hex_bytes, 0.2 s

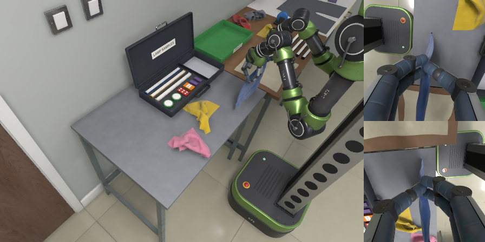R 492 721 1040, 3 100 -2, 79 -4 -62, 0, tips 0 -6 145, 12 3 146, -12 4 147. L 362 728 877, 3 100 -3, -78 4 62, 0, tips 0 7 145, 12 -3 147, -12 -4 147. Base. Camera 1761, 4 77 63, 100 -5 0

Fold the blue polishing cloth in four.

80777787B800800800FFE8008008008008008008008008007FD885898800800800FFF800800800800800800800800800800800800
